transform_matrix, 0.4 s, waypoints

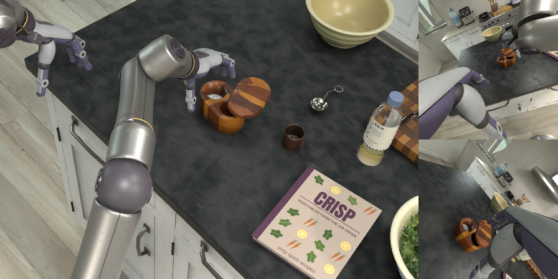R 675 -136 184, 12 -18 -98, 99 -6 13, 106, tips 16 -12 136, 28 115 137, 5 116 138, -18 116 134. L 459 100 277, -15 -20 -97, -98 12 13, 106, tips 17 12 136, 28 -115 137, 6 -116 138, -18 -116 134. Camera -230 -565 1240, 57 26 -78, 49 -87 7
right matrix: 0.082 0.989 0.122 0.675 0.981 -0.058 -0.183 -0.136 -0.174 0.135 -0.976 0.184; gripper: 0.106; thumb: 0.016 -0.012 0.136; index: 0.028 0.115 0.137; middle: 0.005 0.116 0.138; ring: -0.018 0.116 0.134
left matrix: -0.093 -0.984 -0.151 0.459 -0.972 0.123 -0.199 0.100 0.214 0.129 -0.968 0.277; gripper: 0.106; thumb: 0.017 0.012 0.136; index: 0.028 -0.115 0.137; middle: 0.006 -0.116 0.138; ring: -0.018 -0.116 0.134

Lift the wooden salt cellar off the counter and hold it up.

right matrix: 0.038 0.983 0.182 0.764 0.969 0.008 -0.245 -0.087 -0.242 0.186 -0.952 0.114
left matrix: -0.092 -0.984 -0.151 0.460 -0.973 0.121 -0.199 0.101 0.214 0.128 -0.968 0.277
